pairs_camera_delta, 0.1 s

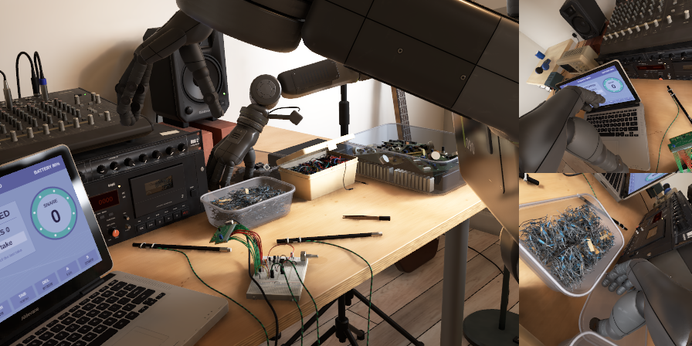R -52 37 1184, -4 90 43, -65 30 -70, 53, tips 14 13 125, 21 81 125, 4 81 125, -12 82 121, -28 83 109. L -117 -84 743, 7 94 32, 100 -4 -9, 96, tips 15 12 123, 21 -106 124, 4 -106 125, -13 -107 122, -28 -104 102. Camera 442, -7 -94 -33

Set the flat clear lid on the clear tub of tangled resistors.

R: position x=+5 y=+4 z=-1 rotation rx=+0.0 ry=+0.0 rz=-0.1 grip=+1 thumb thumb_x=+0 thumb_y=+0 thumb_z=+0 index index_x=+0 index_y=+0 index_z=+0 middle middle_x=+0 middle_y=+0 middle_z=+0 ring ring_x=+0 ring_y=+0 ring_z=+0 little little_x=+0 little_y=+0 little_z=+0 | L: position x=+0 y=+0 z=+0 rotation rx=+0.1 ry=+0.0 rz=+0.0
